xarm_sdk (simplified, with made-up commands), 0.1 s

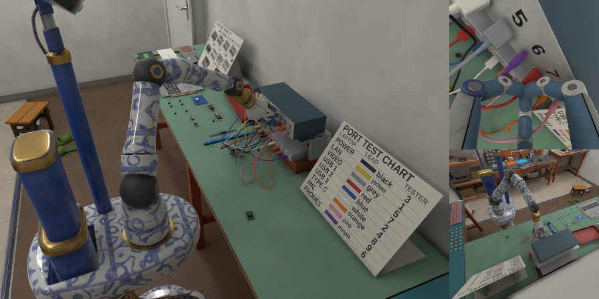R 618 253 976, 64 -4 -76, 32 -89 31, 0, tips 0 -7 134, 5 4 132, -7 6 134. Base. Camera 28 -838 1722, 27 77 -57, 94 -35 -3
arm.set_servo_cartesian([617.6, 253.3, 975.8, 157.7, -34.4, 32.6])
arm.set_gripper_position(0)
arm.move_thumb(0.0, -7.3, 133.9)
arm.move_index(4.9, 3.9, 132.0)
arm.move_middle(-7.4, 6.5, 134.4)
base.move(0.0, 0.0, 0.0)

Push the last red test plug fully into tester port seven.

arm.set_servo_cartesian([614.6, 253.7, 975.5, 157.7, -34.2, 32.7])
arm.set_gripper_position(112)
arm.move_thumb(0.0, 12.5, 116.1)
arm.move_index(-17.1, -9.7, 108.2)
arm.move_middle(16.9, -10.1, 106.6)
base.move(0.2, 0.0, 0.0)
